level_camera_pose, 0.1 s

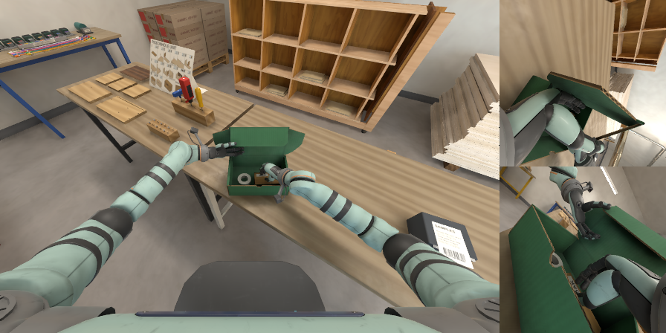R 63 564 402, -22 93 31, -54 -38 75, 14, tips 13 26 104, 18 52 105, 3 52 105. L -46 453 458, 94 -33 -1, -31 -85 -43, 63, tips 13 -1 105, 17 -77 106, 4 -77 105. Base. Head 0 49. Camera 610, 0 78 63, 100 0 0
R516641351478593531446462575014t500500500i500500500m500500500 L489613365594467499469415457063t500500500i500500500m500500500 B500500500 E500500

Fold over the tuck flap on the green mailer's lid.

R516644351478593530446463576044t500469500i500501500m500501500 L489614365594467499469415458063t500498500i500498500m500499500
